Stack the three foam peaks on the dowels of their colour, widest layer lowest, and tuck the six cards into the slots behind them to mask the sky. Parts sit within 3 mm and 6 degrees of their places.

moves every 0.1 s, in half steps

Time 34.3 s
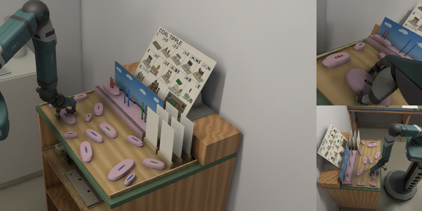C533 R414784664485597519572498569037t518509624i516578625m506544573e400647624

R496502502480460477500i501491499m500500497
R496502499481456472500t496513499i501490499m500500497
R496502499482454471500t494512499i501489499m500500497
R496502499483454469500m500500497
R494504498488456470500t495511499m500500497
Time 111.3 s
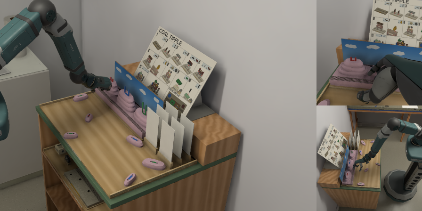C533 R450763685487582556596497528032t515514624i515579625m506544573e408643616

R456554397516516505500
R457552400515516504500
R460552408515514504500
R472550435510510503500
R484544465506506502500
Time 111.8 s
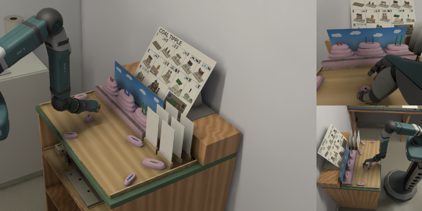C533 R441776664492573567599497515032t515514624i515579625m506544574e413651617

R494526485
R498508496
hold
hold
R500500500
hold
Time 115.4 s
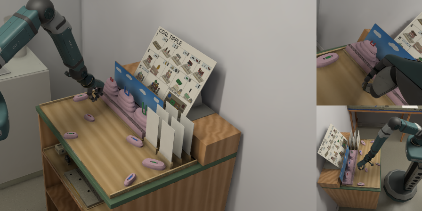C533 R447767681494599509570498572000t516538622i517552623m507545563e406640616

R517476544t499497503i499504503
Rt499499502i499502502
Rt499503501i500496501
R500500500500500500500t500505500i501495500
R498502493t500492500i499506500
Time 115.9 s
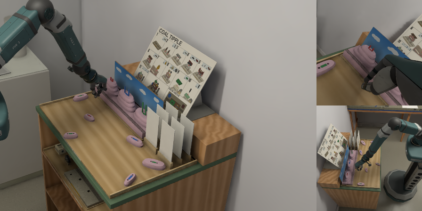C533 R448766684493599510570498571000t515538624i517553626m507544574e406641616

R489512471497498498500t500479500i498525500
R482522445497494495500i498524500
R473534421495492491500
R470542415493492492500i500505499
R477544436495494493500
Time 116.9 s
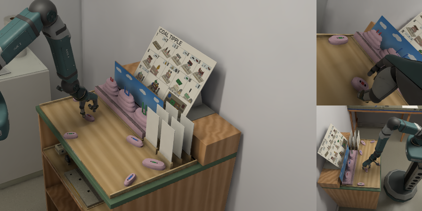C533 R441778663499600505565497576029t515516624i515577625m507544574e409642615

R500534503t500507500i500495500
R502534501497498500500i500495500
R502520501t500505500i500494500
R498508499500500500500t500504500i500494500
R498502499t500504500i500494500
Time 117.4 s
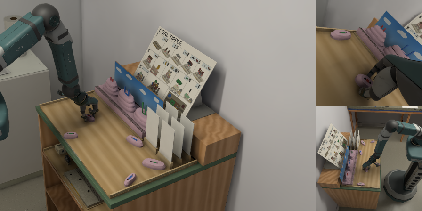C533 R441784664499600504565498576018t515524625i515569626m507544574e410648617

R500502500t500504500i500494500
R502502501502504501500t500505500i500494500
R503502500510518510500t501503499i501497499
R504502495519536518500t501508498i501494498m500500498
R503504492528546522500t503512497i502491497m500500497
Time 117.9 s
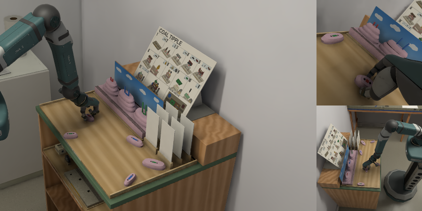C533 R441784664491599514577498563015t514525624i515566625m507544573e411648617

R502504491533548523500i501490497
R501504493532544520500i501489497m500500497
R501506493530536516500m500500497
R501504496521522509500m500500497
Rm500500497
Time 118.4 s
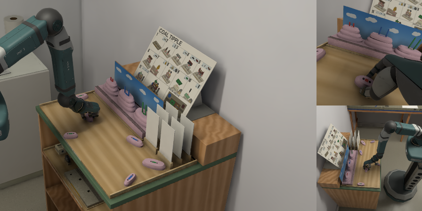C533 R441784663487590541593497536014t514526624i515566625m507544569e413651617

hold
Rm500500497
R500498500t503512498i502487497m500500497
R500476500t503517496i503483495m500500497
R503450510500498500500t503518495i503482494
R517436544498494499500t502519494i503482494m500501498
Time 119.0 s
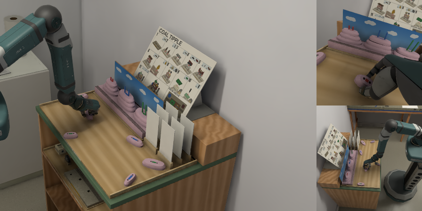C533 R442779664487590541593497537014t516526624i515565625m507544564e412647615

R527438579494490498500
R535440604491486498500
R539440609492486497500
R538440611492486497500
R538440611492486497500
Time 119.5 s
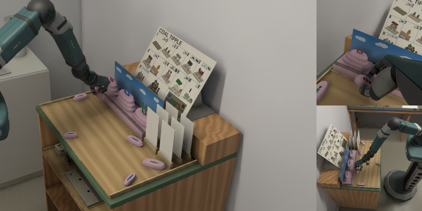C533 R451762690484593533588498548014t516526624i515565625m507545563e407642616

R540444611494486495500
R540450605495488496500
R539474579497494498500
R539500551
R526508525501500498500t501519495
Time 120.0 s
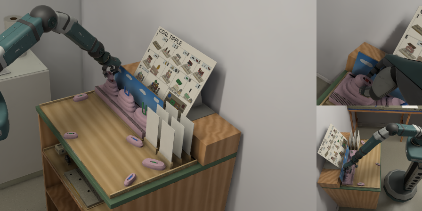C533 R461753713484595527584499555014t516526624i515565625m507545563e408652622

hold
hold
hold
hold
R504504498495494496500
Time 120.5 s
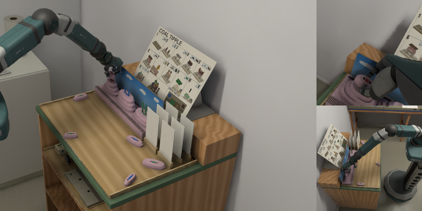C533 R462754714484595527584498555014t516526624i515565625m507545563e408654622

R505506497489490494500
R504506498492492497500t501518495
R501506498
R500508500
R500510500498498499500
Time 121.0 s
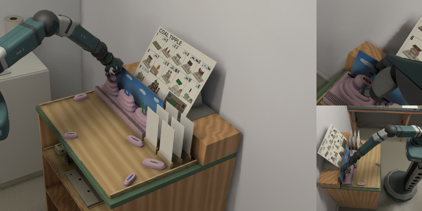C533 R463756713485596522581499559014t515526624i515565625m507545563e409656622

R499512502495490493500
R499514502493484489500
R499512502493488492500
hold
Rt499518495i503483495
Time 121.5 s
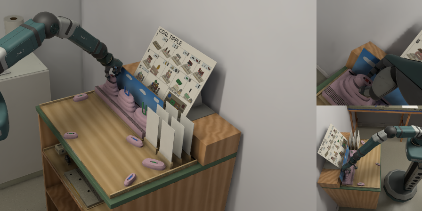C533 R463758713489598517575497566014t517526624i515565625m507545563e409658623

hold
hold
R500510500498498499500
R500516500497496498500
R499522502497496498500
R499522502496496499500t497518495
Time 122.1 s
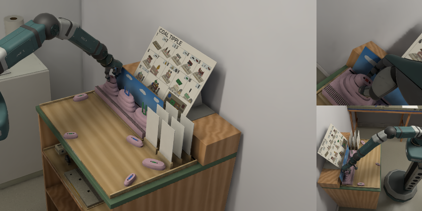C533 R463760713490598515574497567014t517526624i516565625m507545563e409659623

R500518500
hold
hold
R500506500t498509498i501491498
R500504500t500499500i500499500
R499504502t500498500i500502500
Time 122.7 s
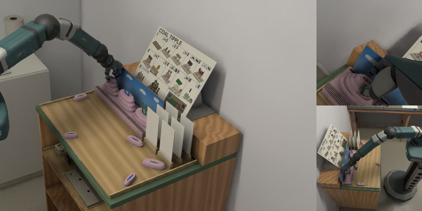C533 R463760713490598514573498568016t518525624i516565625m507545563e409660624

R499502502t499496500i500504500
R500498500t499491500i500512500m500499503
R498490499t498481500i500520500m500499507
R495468493500498500500t498487500i500516500m500498507
R494448482497496498500i500509500m499499507
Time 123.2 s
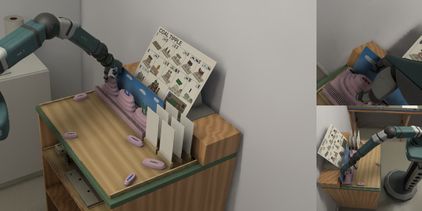C533 R463757713490599514573498568040t516509625i516584626m507544568e408657623

R496458443489486491500m499500505
R501484404480476484500
R513502383479478481500m500501502
R525512377482484484500
R535518378484490488500
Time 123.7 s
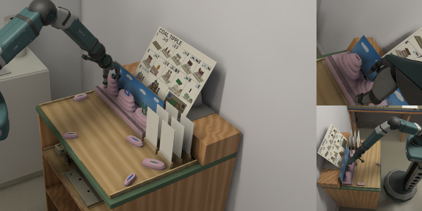C533 R465753688502600499561499579042t515508624i515586626m506544574e409641614

R541520380486494489500
R548520380487500490500
R553520381489502491500
R551522383489504491500
R551522383490504490500
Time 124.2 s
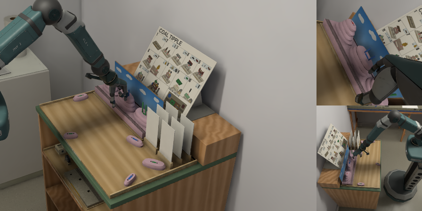C533 R477759657511599489560502580042t515508624i515586626m506544574e416636602

R553520381492506491500
R553520381491506493500
R553522381489506491500
R553522381489506491500
R553522381489508491500
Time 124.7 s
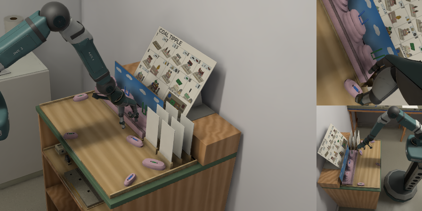C533 R491764625518596479565504576042t515508624i515586626m506544574e425636590

R553522381492508491500
R551522380491510493500
R551522380489510491500
R551522383489508491500
R549524389491508493500
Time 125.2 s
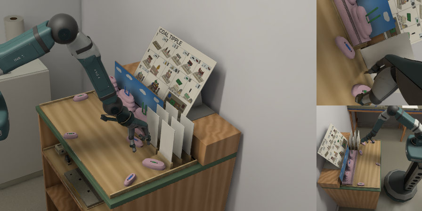C533 R504770594523592469571506570042t515508624i515586626m506544574e434641576

R536530419492506494500
R520536452495504496500
R507526478
hold
hold
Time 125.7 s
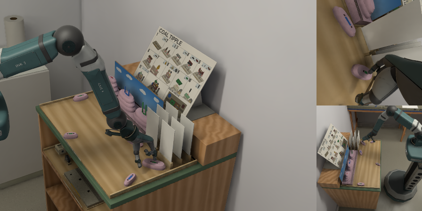C533 R510777582524590465574506567042t515508624i515586626m506544574e439647571

hold
R500510500
R500518500
R500514500
R496508499
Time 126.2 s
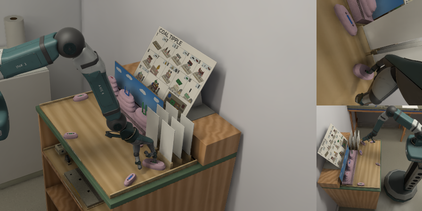C533 R510779582525590465574506567042t515508624i515586625m506544574e439649571

R482506501
R467506500499498502500i501499500
R459506501i501498500
R457504499499498502500i501497500
R460504499
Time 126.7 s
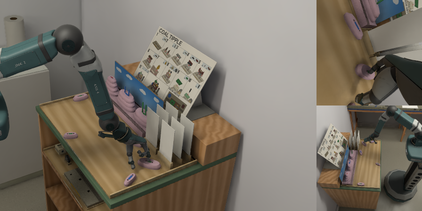C533 R502779582526590466573505568043t515508624i514587625m506544574e438647572

R464502500499498502500i502497500
R480492502497494498500
R502482507493488492500i501499500
R520488516489480479500i500501500
R530504523486474469500i499501500
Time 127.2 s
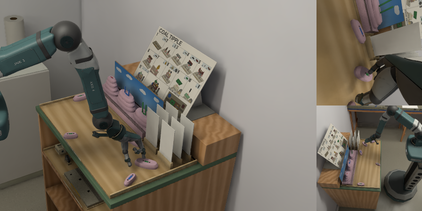C533 R500777584536586464567503574041t515508624i516584625m506544574e437645573

R530512523486478469500
R524510519490484474500
R513504510494490485500
R505500504498496493500
hold
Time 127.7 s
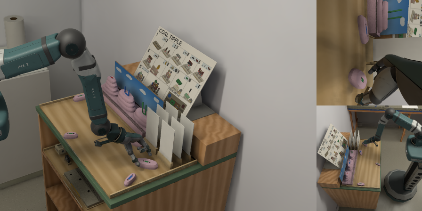C533 R506778588556574463557498582042t515508624i515585625m506544574e440652576

hold
R517502501502502501500i500501500
R534502502503504502500
R527502501
hold
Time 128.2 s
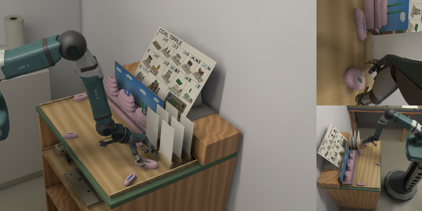C533 R511779588555575463558497581042t515508624i515586625m506544574e440653575

hold
hold
R500516500t500504500i500494500
R500532497
R498530499t500504500
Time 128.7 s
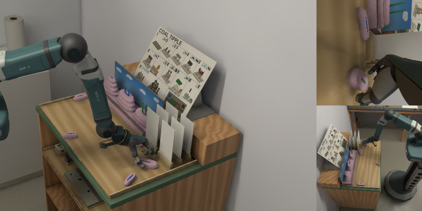C533 R511781588555575463558497581039t515509624i515583625m506544574e441656575

R500520500t500504500i500495500
Ri500495500
Rt500503500i500495500
Rt501504500i500496500
Rt501504500i500495500
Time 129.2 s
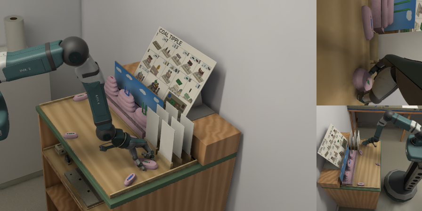C533 R511784588555575463558497581032t514513624i515576625m506544574e442659575

Rt501505500
R502502501500502503500t501505500i500496500
R503500500510510513500t501502500i500499500
R504498498521522524500t502506499i501495499m500500499
R505496497529532531500t503510499i501491498m500500497
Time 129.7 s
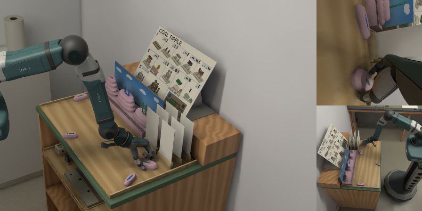C533 R511784587544583465565497576028t512515624i515573625m506544574e442657575

R505496494531538532500t504511499i501490498
R503498492532542528500t504511499i501489498m500500497
R502498494533544523500m500500497
R502500494534546519500m500500497
R501500493533548516500t504510499i501490498m500500497
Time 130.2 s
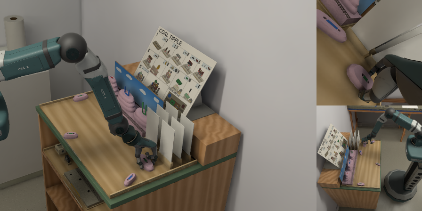C533 R511784586514597480587497548024t513518624i516570625m506544569e441654572

R499502492534548514500t504509499i500491498m500500497
R498502493535548510500t504510499i501490498m500500497
R496502492535548504500m500500497
R496502492534548502500m500500497
R495502493534544499500m500501498
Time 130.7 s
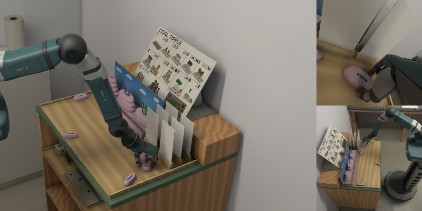C533 R510784585502600509600498505024t515518624i515570625m506544565e442654569

R495504493530538498500
R495504496518522496500
hold
hold
R503502502489486501500
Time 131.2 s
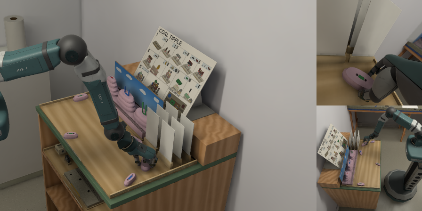C533 R509784585507596526598498482024t515518624i515570625m506545563e442654568

R505502504478474503500
R506502505473466502500t500508499i501492499m500500499
R506502505473464499500t498510499i501491499
R508502506472464496500t496510498i501491498
R505502507472462496500t497512498i501489498
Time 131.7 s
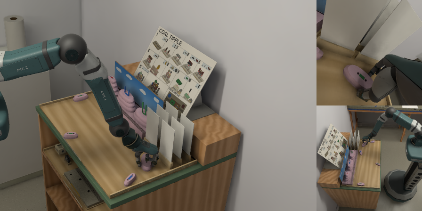C533 R510784585502600504599498511025t517518624i515570625m506545562e442654569

R505502507474464495500t497512498
R503502505478470493500
R503502502487482494500
hold
R500504500498498499500
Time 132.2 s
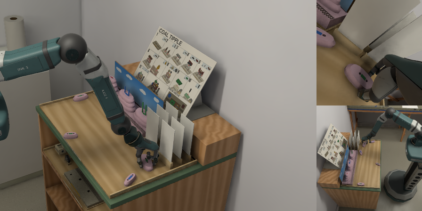C533 R511784586506599490595498532025t516518624i515570625m506545562e441654571

hold
R500498500t498513498i502487497m500500501
R500476500t498518497i503482495
R496450505t499516497i502484496
R479432527502496501500t500510499i501489498
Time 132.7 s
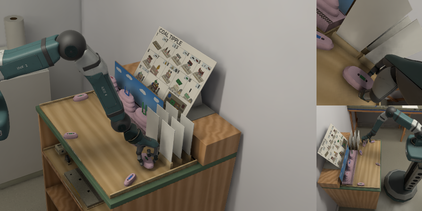C533 R511779586506599490594498533024t513518624i516570625m506545563e440650570

R462426549502492501500t501508499i501491498m500500499
R452422564503490502500t502509499
R448422573503490502500t502512498i502488497
R447424580503488502500t502514498i502487497
R454428588503486502500t502516497i502485496
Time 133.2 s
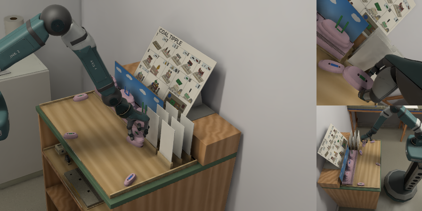C533 R499758603506600493591498542024t514518624i516569625m506545562e427631577

R468436599505486504500t502518497i502484496
R482446608505486504500t502520496i502482495
R505464613503486502500
R524482615503486502500
R537496615503488502500
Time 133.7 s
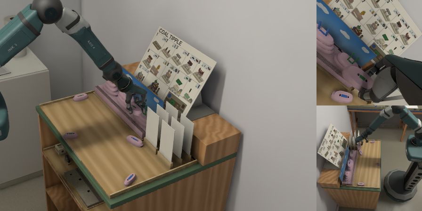C533 R497746631504600496585499553024t514518624i516569625m506545562e420628587

R543502607502490501500
R541512581
R534518550503498500500
R523514523
Rt502516497i501484496
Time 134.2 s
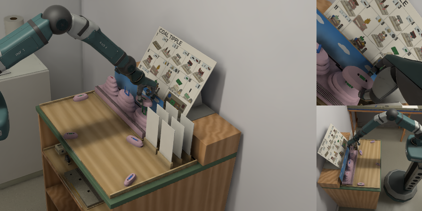C533 R507749649503600497582499557024t514518624i516569625m506545562e425640595

Rt502510499i500490498
Rt502509499i500492498
R500500500
hold
hold
